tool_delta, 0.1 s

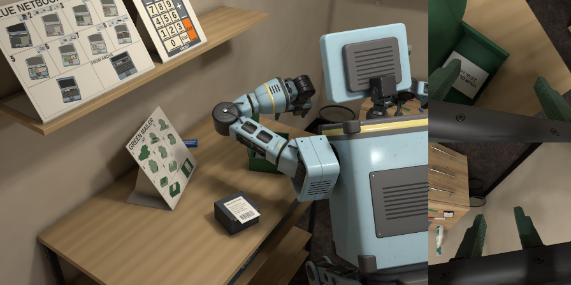R 715 929 1652, -14 76 63, -98 0 -21, 40. L 290 882 1516, -10 86 50, 98 1 17, 102. Base. Camera 1075, -1 55 83, 100 2 0

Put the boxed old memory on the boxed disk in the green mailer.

R500500500 L510496494499500497500 B500500500
